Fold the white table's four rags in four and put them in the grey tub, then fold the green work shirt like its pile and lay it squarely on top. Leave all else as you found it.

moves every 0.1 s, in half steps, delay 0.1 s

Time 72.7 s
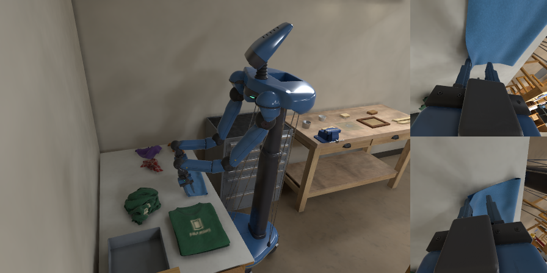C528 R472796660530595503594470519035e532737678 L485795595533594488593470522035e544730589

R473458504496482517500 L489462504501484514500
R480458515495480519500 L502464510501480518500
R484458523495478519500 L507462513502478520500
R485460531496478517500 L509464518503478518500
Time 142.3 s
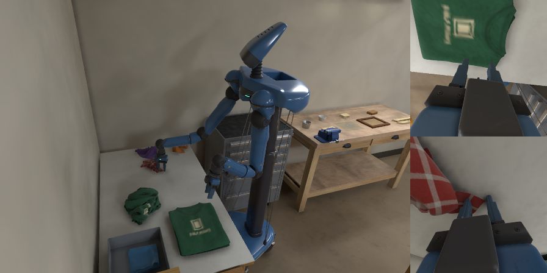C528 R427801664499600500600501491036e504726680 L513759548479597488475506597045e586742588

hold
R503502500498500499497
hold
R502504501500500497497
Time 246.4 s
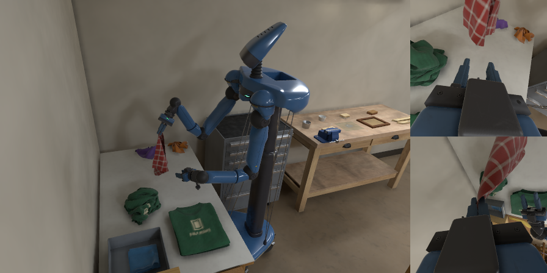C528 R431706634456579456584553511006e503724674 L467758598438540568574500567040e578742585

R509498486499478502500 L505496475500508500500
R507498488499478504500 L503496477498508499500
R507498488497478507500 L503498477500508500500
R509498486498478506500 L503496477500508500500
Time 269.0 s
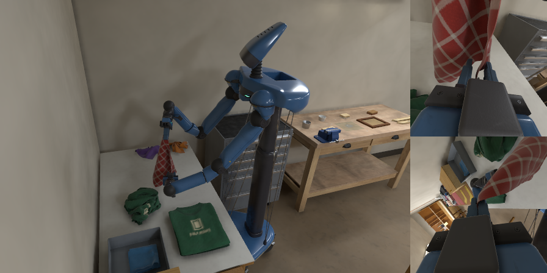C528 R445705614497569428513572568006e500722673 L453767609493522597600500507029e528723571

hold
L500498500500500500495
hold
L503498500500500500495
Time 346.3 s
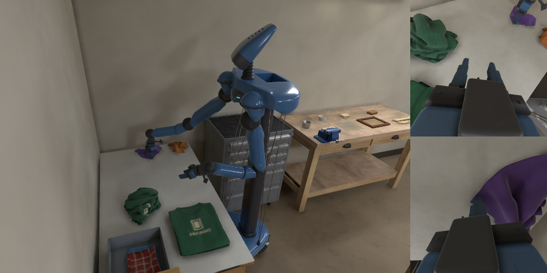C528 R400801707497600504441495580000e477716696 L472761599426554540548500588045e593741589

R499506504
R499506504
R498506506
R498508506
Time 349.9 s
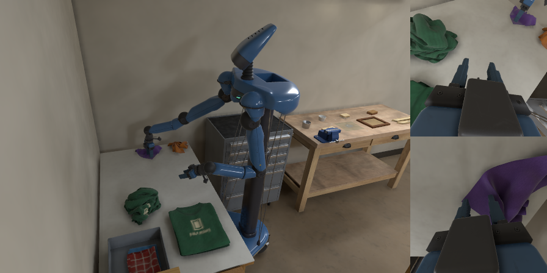C528 R396799711497600501441498581044e470707700 L472761599426554540548500588045e593741589

R500508500
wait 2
R502502501500500500497
hold
R500504500
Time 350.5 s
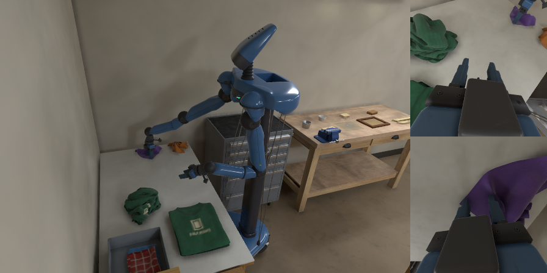C528 R396801712496600501441497580044e468705701 L472761599426554540548500588045e593741589

hold
R502504501500500500497
R502504501
R502506501500500500497
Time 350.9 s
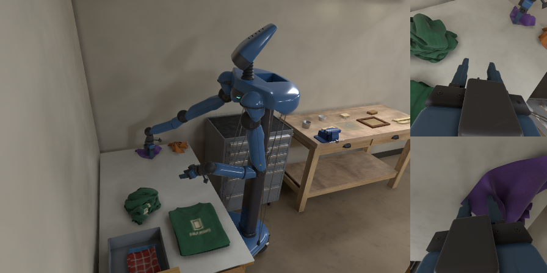C528 R396801711496600500441497580038e467703701 L472761599426554540548500588045e593741589

hold
R502506501502500501497
hold
R502504501500500500497
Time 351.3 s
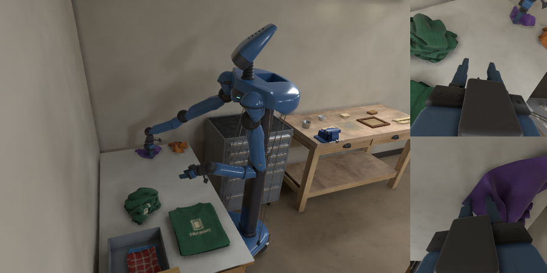C528 R396801711496600500441497580033e467703701 L472761599426554540548500588045e593741589

hold
R499506502502500501497
hold
R500504500500500500497
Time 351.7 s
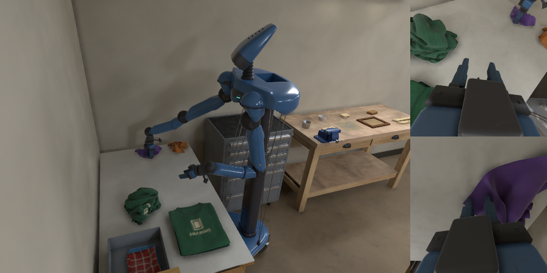C528 R396801711496600500441497580027e468704701 L472761599426554540548500588045e593741589

hold
R499506502502500501497
hold
R503504500500500500497
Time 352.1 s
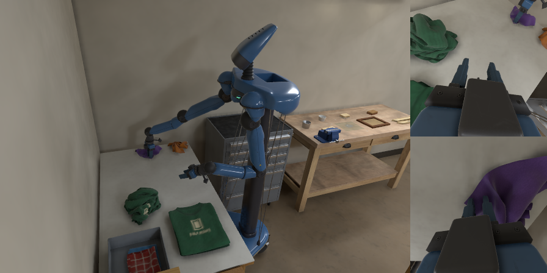C528 R396801712496600501441497580021e467703701 L472761599426554540548500588045e593741589

hold
R502506501500500500497
hold
R500506500502500501497
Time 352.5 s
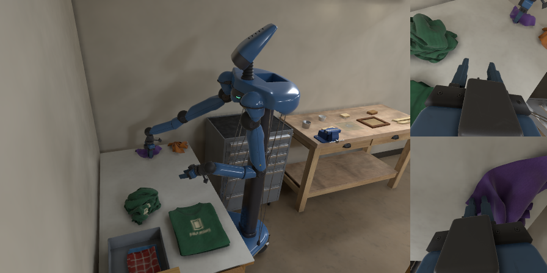C528 R396801711496600500441497580015e467703701 L472761599426554540548500588045e593741589

hold
R499506502500500500497
hold
R502506501500500500497
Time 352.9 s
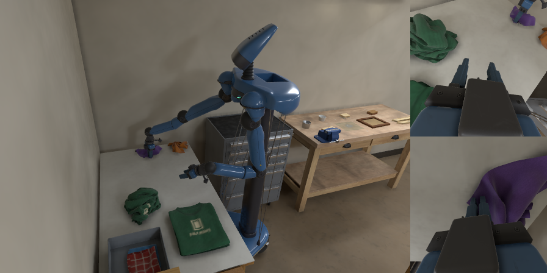C528 R396801711496600501441497581009e467702701 L472761599426554540548500588045e593741589

hold
R503506500500500500497
hold
hold
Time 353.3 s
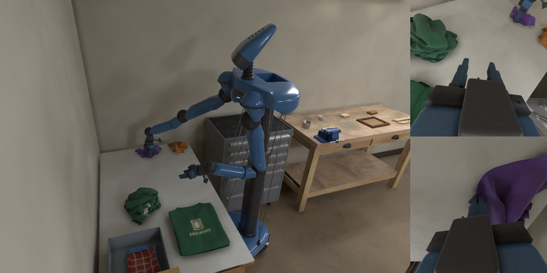C528 R396801712496600501441497581002e467702701 L472761599426554540548500588045e593741589

R503506500500500500507
R503506497
R504508495
R505508494
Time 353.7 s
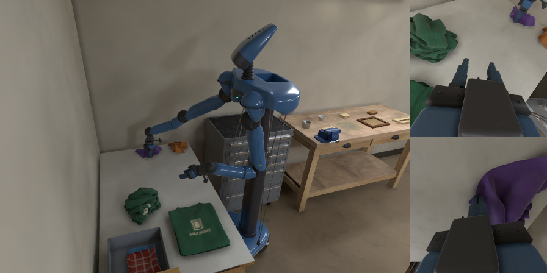C528 R396801711495600501441496581002e467703701 L472761599426554540548500588045e593741589

R508506493
R508506493
R506508492
R506508492
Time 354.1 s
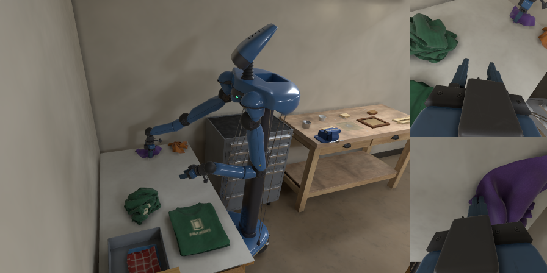C528 R397801710495600501441496581003e471708700 L472761599426554540548500588045e593741589

R508508493
R507508495
R507508495
hold
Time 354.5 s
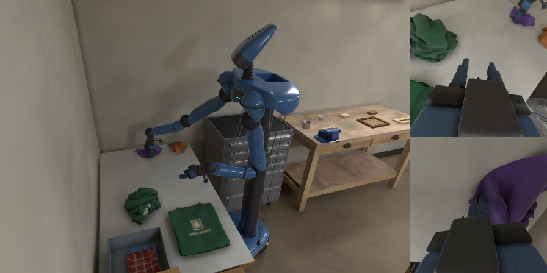C528 R397801709495600501441496581003e472711699 L472761599426554540548500588045e593741589

hold
R504508498498500499504
hold
hold
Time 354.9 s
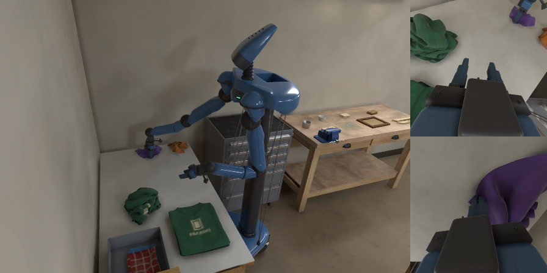C528 R397801709495600501441497580003e473711699 L472761599426554540548500588045e593741589

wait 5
R504480498500496500500 L499498504502502501500
R507452498500492500500 L497498507502504504500
R507434495498490499500 L498498509502504504500
R508426493498490499500 L500498510502504504500
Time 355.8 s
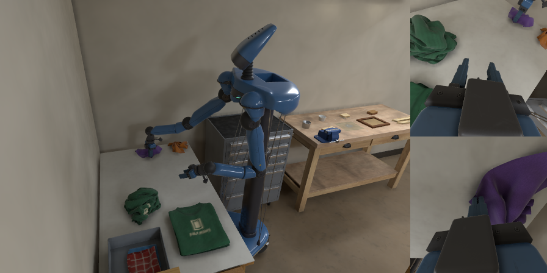C528 R398796709495600500438497579002e478716698 L471761600426553542549500587045e593741589

R509424492500488500500 L500498510502506504500
R509426492500486503500 L497498510502506504500
R509428486501482506500 L495500509
R508428481501478508500 L495502509502502501500
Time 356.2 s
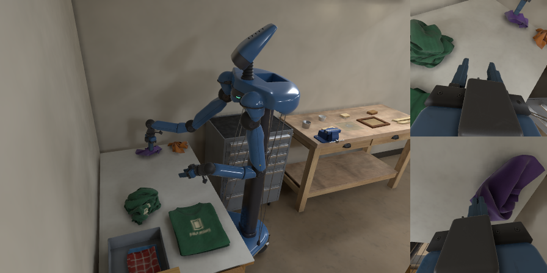C528 R400780707494600500432496573002e483721697 L471760602426550545552500585045e592742589

R510430472500478510500 L497502507503502503500
R512432466500478510500 L495502506502502504500
R513432459501476511500 L495504506500502503500
R515434453501476511500 L494504508502504501500
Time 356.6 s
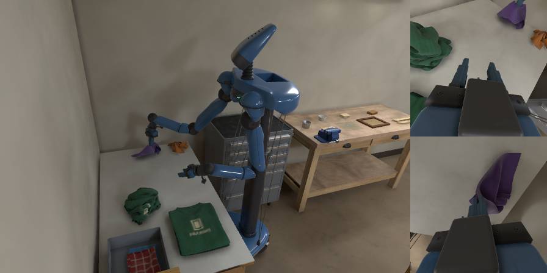C528 R402765702487599498421490561002e487725695 L470761604426548547554500584045e592742589

R515436450501478511500 L494504508
R514438447501478511500 L493504505502502501500
R517440447501476511500 L495504506500502503500
R517442447501476511500 L495504506500502503500
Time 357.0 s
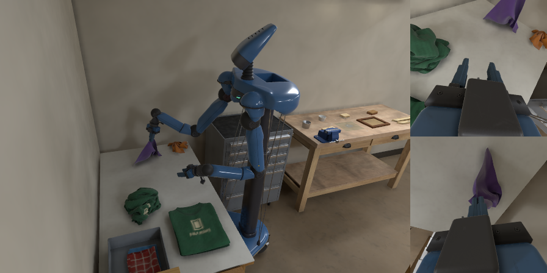C528 R405751691478597497413482546002e490728691 L468762605427547549556500583045e590742588

R516444449501478514500 L495502506502502501500
R515446450502478520500 L495502506502502501500
R516448449505476522500 L494502508502502501500
R516448449505476525500 L494502508502502501500
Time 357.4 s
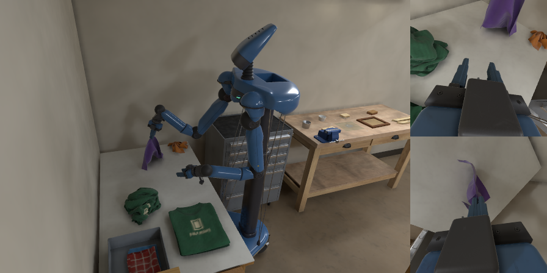C528 R409738679467594493409471530002e493730687 L467763607427545551557500582045e589742588

R517450447507478523500 L495500506500502503500
R520450444508478519500 L497500507500504503500
R521452442507478516500 L497502507502504501500
R522454441509478515500 L495502506502502501500
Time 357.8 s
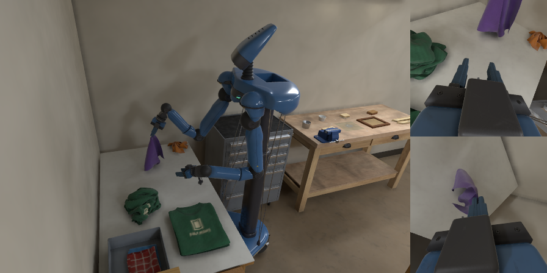C528 R413727667453588491412454512002e496732682 L466763608427544552559501581045e588743587

R522456438509478515500 L494502508503502503500
R523458436507478516500 L495500509
R524460435507476516500 L497500507502502501500
R527460435509476515500 L495500506500502503500
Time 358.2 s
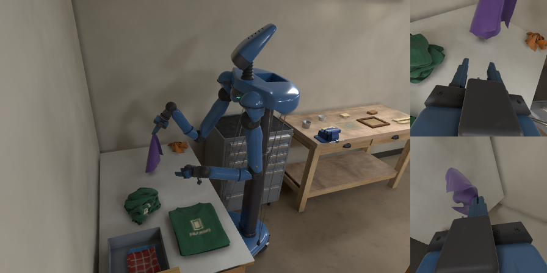C528 R418717654444582488418444494002e498731675 L464764610427542554560500580045e587743587

R520468450506484512500 L496500505
R509486476502492507500
hold
hold
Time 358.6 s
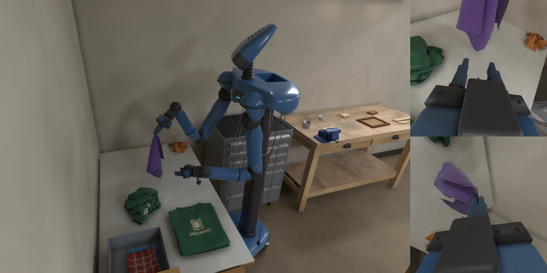C528 R422711643439578485424437482002e499731670 L464764611427541555560500580045e586743587

hold
hold
hold
hold
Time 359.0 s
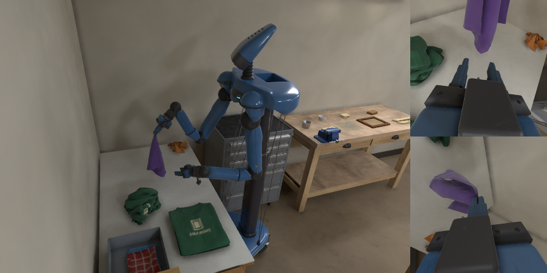C528 R422711644439578484425437481002e499731671 L464764611427541555560500580045e586743587

hold
hold
hold
hold
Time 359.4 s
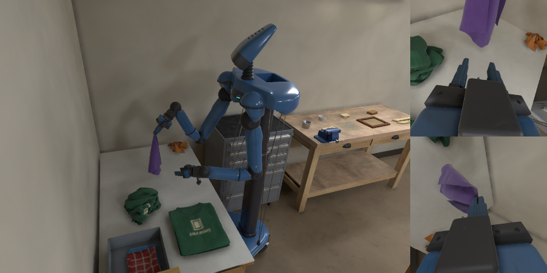C528 R422711644439578484424437481002e499731671 L464764611427541555560500580045e586743587

hold
hold
hold
hold
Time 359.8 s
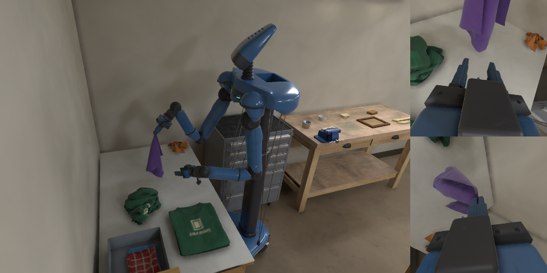C528 R422711644439578484424437481002e499731671 L464764611427541555560500580045e586743587

hold
hold
hold
hold
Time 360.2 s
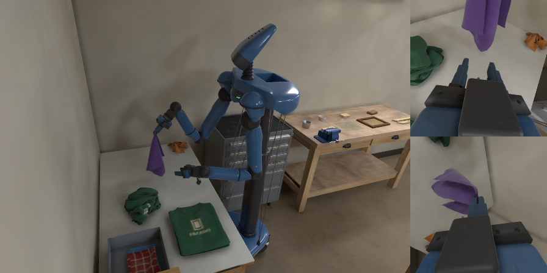C528 R422711644439578484424437481002e499731671 L464764611427541555560500580045e586743587

hold
hold
hold
hold
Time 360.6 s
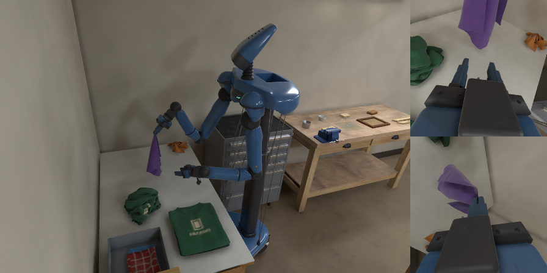C528 R422711644439578484424437481002e499731671 L464764611427541555560500580045e586743587

hold
hold
R500498497500506500500 L487498513500490503500
R501498496500512500500 L474496523503480505500
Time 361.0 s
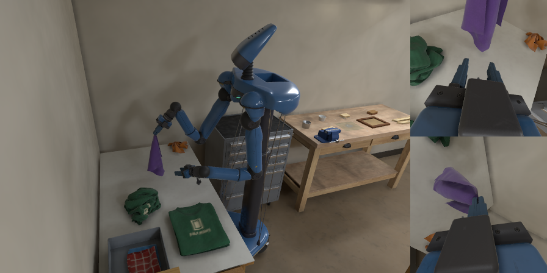C528 R422711644439578484424437481002e499731671 L464764611427541555560500580045e586743587

R502500494500512500500 L471496526504476508500
R503500493500512500500 L474496525502476507500
R502498494500514500500 L474496525502476507500
R502498494500514500500 L474494525502476507500
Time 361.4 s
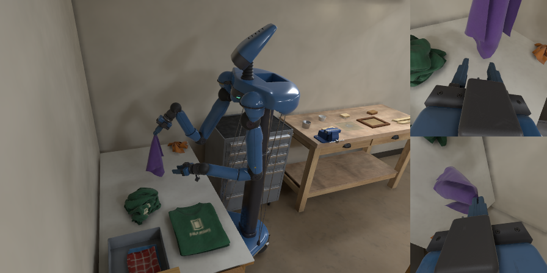C528 R422711642438578490423437489002e500731668 L458763616417537543546501589045e586743583

R502500494500512500500 L476494527502478507500
R502500494500510500500 L477496525502478507500
R501500496500512503500 L475494524504478508500
R499498494498512506500 L477494522504478508500
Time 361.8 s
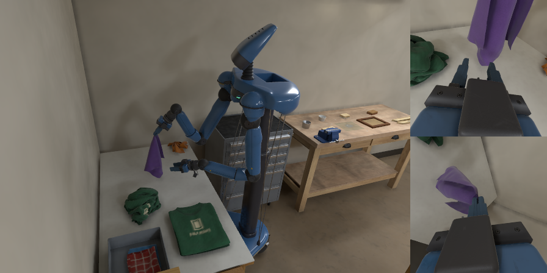C528 R423711641437578496422437496002e500730666 L452762622409531528530502595045e581744581

R501498493497512507500 L477496522502478507500
R502498494497512503500 L475496524502476507500
R504500495500512500500 L475494524502476507500
R502500494500514500500 L475494524502476507500
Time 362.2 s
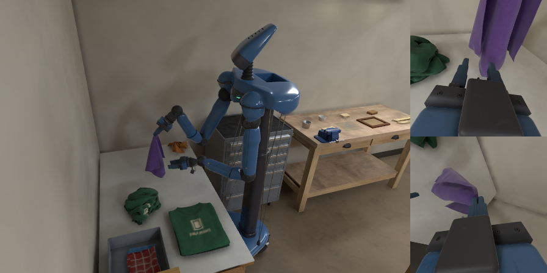C528 R423710640434576501425435504002e502731664 L447761628404526513514501599045e573745582

R501500496 L481494518503482505500
R501500498500504500500 L492496507503492503500
L500498500
hold
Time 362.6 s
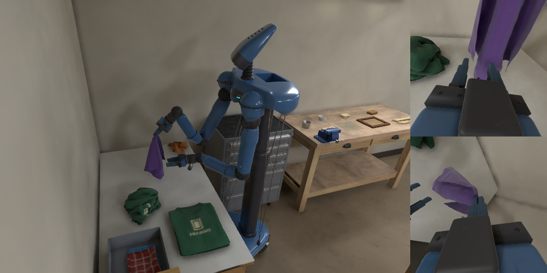C528 R423711639435576505425435509002e502730662 L443760631402522501501500600045e567745586

R500498500
hold
hold
R499500502
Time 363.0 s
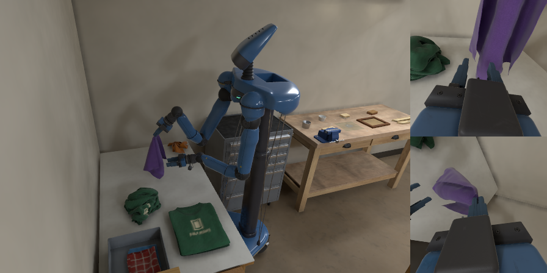C528 R423711639435576505425435509002e502730662 L443760631402522501501500600045e567745586

hold
R500498500
hold
hold
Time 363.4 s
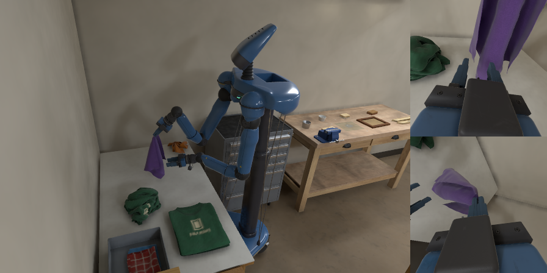C528 R423711639435576505425435509002e501730662 L443760631402522501501500600045e567745586

hold
hold
hold
hold
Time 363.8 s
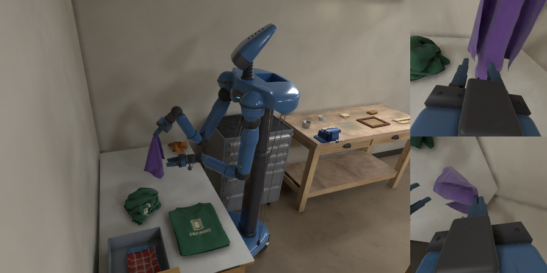C528 R423710639435576505425435509002e501730662 L443760631402522501501500600045e567745586

hold
hold
hold
hold
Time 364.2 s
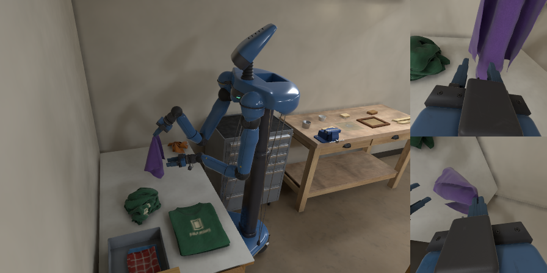C528 R423710639435576505425435509002e501730662 L443760631402522501501500600045e567745586

hold
hold
hold
hold
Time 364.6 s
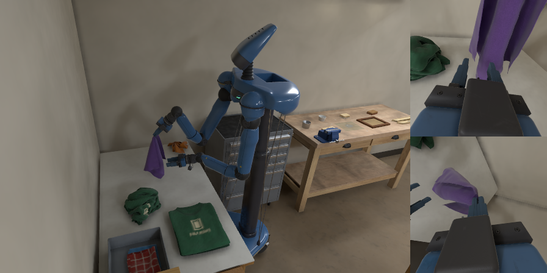C528 R423710639435576505425435509002e501730662 L443760631402522501501500600045e567745586

hold
hold
hold
hold
L485512496499496502494
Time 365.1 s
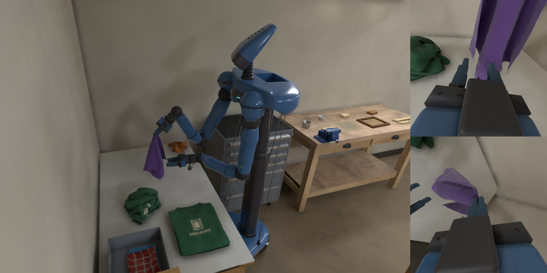C528 R423710639435576505425435509002e501730662 L443760631402522501501500600045e567745586

L472526493499494504500
L465528492501494506500
L464524494499496504500
L464518494499496504497
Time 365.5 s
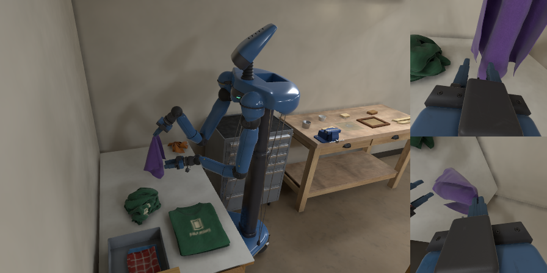C528 R423710639435576505425435509002e501730662 L438764630402519498497500600039e563744589

L462514493500496503500
L461510494
L460510499500498500500
L457508499
